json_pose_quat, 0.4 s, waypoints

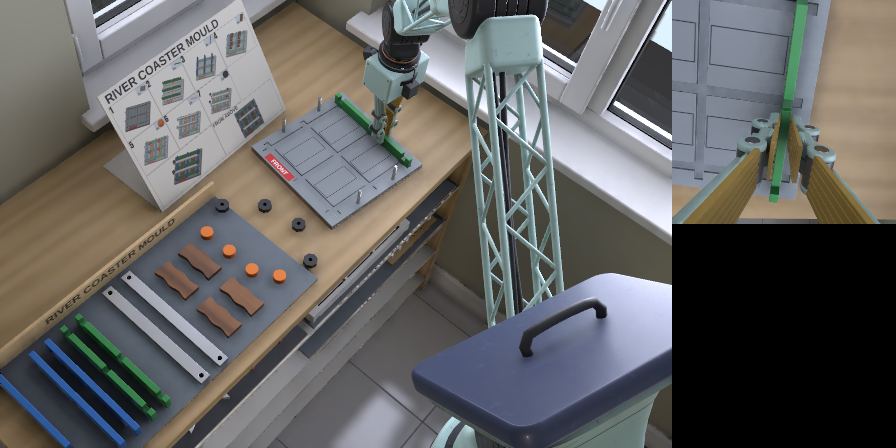R 689 -530 854, 0 1 -100, -14 -99 -1, 11. Camera 72 567 2289, 30 -47 -83, -76 -65 9
{"arm": {"position": [0.689, -0.530, 0.854], "rotation": [0.004, -0.998, 0.070, -0.002], "gripper": 0.011}}

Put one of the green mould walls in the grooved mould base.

{"arm": {"position": [0.689, -0.529, 0.851], "rotation": [0.004, -0.997, 0.071, -0.002], "gripper": 0.022}}
